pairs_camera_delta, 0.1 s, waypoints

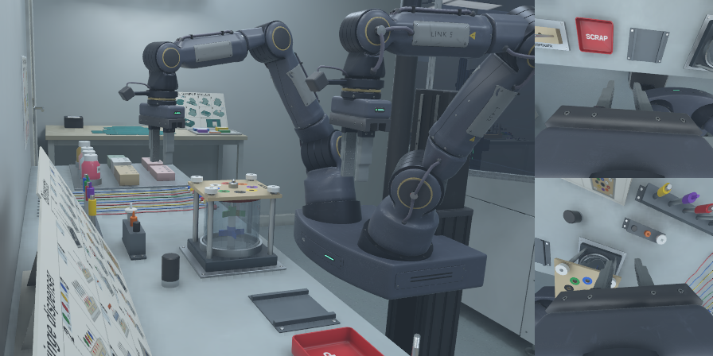R -241 -46 1200, -5 98 19, -74 -16 66, 38. L 144 -10 873, -5 98 19, -38 -20 90, 34. Base. Camera 432, 5 -98 -19

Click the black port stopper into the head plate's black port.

R: position x=-2 y=+1 z=+0 rotation rx=+0.0 ry=+0.2 rz=+0.0 | L: position x=-2 y=+1 z=-1 rotation rx=-0.2 ry=+0.3 rz=+0.2 | base forward=+21 left=-6 turn_left=-0.1
